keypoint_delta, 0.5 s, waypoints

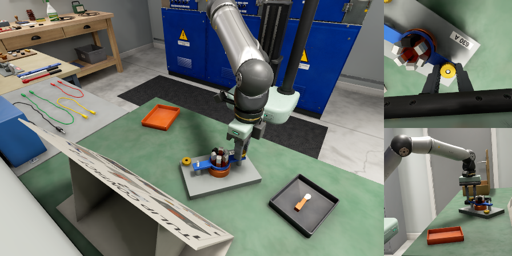R 130 411 411, 0 100 0, 62 0 79, 27. Camera 486, -1 62 79, 100 2 0

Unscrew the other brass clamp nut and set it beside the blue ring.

R500500500539500520461500481
